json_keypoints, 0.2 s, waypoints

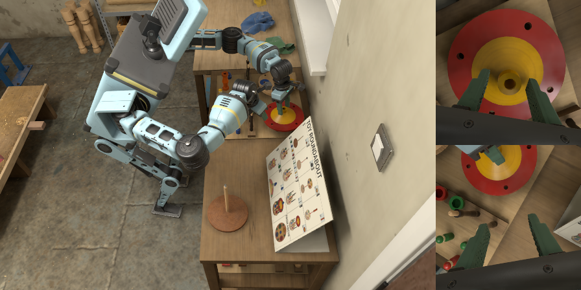R 567 -82 177, 27 32 -91, 75 -66 0, 54. L 672 49 84, 14 -9 -99, -49 -87 1, 52. Base. Camera 598 -1049 1190, -14 61 -78, 99 14 -6
{"right": {"points": [534.1, -119.7, 285.9, 538.8, -57.5, 176.9, 594.5, -105.9, 176.7]}, "left": {"points": [654.7, 59.6, 201.8, 654.1, 17.5, 83.9, 689.2, 79.9, 83.2]}, "base": [0.0, 0.0, 0.000]}

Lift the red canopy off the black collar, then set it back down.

{"right": {"points": [534.3, -119.0, 286.3, 538.9, -57.3, 177.1, 594.1, -106.4, 176.6]}, "left": {"points": [654.8, 59.5, 202.1, 654.2, 17.3, 84.2, 689.4, 79.6, 83.4]}, "base": [-0.2, -0.2, 0.000]}
